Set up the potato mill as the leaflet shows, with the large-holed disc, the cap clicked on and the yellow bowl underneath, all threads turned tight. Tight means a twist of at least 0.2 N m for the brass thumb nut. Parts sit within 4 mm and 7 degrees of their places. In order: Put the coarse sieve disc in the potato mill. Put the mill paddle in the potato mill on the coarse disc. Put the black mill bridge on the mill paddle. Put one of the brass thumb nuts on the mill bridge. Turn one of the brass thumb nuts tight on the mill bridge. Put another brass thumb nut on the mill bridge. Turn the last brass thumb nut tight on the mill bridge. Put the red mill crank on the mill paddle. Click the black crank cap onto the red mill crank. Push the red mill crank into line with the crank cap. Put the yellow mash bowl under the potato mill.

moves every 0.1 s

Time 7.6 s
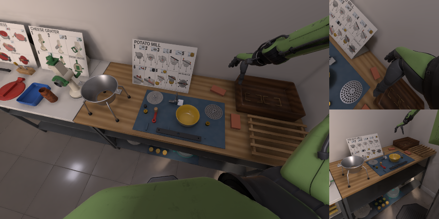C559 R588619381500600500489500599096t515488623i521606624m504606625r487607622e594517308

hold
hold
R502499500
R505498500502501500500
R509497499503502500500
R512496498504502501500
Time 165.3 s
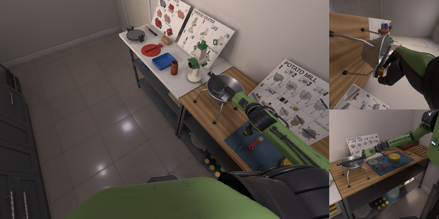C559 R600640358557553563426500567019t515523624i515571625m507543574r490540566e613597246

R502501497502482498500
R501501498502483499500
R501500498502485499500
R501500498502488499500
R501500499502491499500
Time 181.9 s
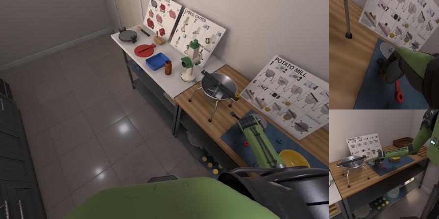C559 R616687337500600500589500546010t515529624i515564625m507543569r490540562e592618254

Rm500500497r500500497
Rm500500497r500500497
R500499500
R500497500500502500500m500500497r500501498
R500494500500504500500
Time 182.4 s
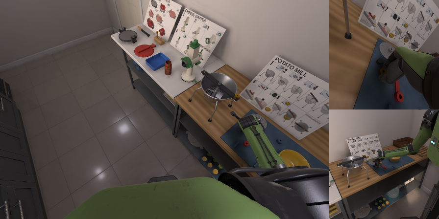C559 R616686337500600500590500544010t515529624i516564625m507544565r490541558e592618254

R499491500500505500500
R499490500500506500500m500501498r500501499
R500490500500506500500
R500488501500505499500
R500482501501504498500t503514497r499501499
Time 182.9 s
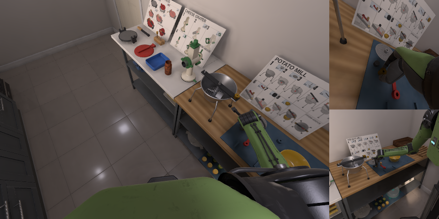C559 R616682337501600500593500536010t515529624i516564625m507544563r490542557e593617255

R499475500501503497500
R499468499501503496500
R499462499501504495500
R499455500501505494500
R499451501500505494500
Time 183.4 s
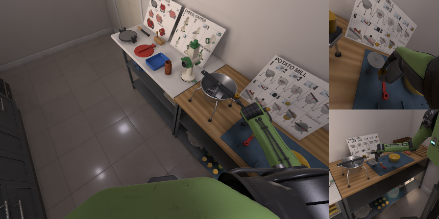C559 R616661337509600502595491529010t516529625i516564625m507545563r489543556e599613254

R500448503500505494500
R501448504500505494500
R502449504500505494500
R504451505500505495500
R506457507501504496500
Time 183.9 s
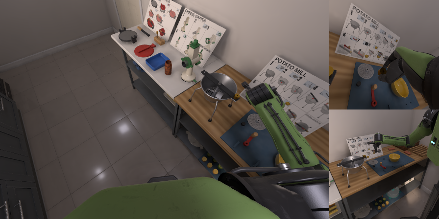C559 R618635339519598501596481520010t516529625i516564625m507545563r489543556e604606262

R508464509501503497500t501514496m500501500r500501500
R509473510502502498500
R509481511502501498500
R506490507
R503496502
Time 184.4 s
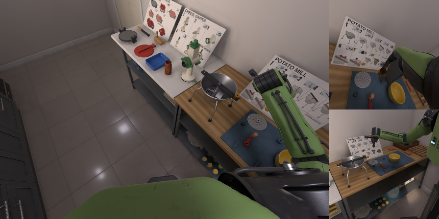C559 R621625344523597503596477517011t516529625i516564625m507545563r489543556e606602268

hold
hold
hold
hold
B500500503
B500500514
